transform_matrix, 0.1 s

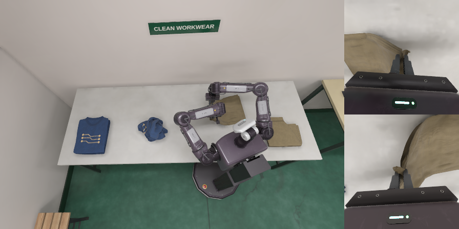R 499 -60 178, -9 3 -100, -34 -94 1, 9. L 372 -9 178, 11 -4 -99, 35 94 0, 8. Base. Camera -117 483 1554, 42 -13 -90, -37 -93 -4
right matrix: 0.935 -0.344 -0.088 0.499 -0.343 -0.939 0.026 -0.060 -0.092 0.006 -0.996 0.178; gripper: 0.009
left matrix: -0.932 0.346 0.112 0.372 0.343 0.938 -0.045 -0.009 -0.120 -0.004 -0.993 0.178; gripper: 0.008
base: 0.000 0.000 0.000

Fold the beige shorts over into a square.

right matrix: 0.935 -0.343 -0.087 0.499 -0.342 -0.939 0.026 -0.060 -0.090 0.005 -0.996 0.195; gripper: 0.007
left matrix: -0.932 0.346 0.111 0.371 0.343 0.938 -0.044 -0.009 -0.119 -0.003 -0.993 0.194; gripper: 0.004
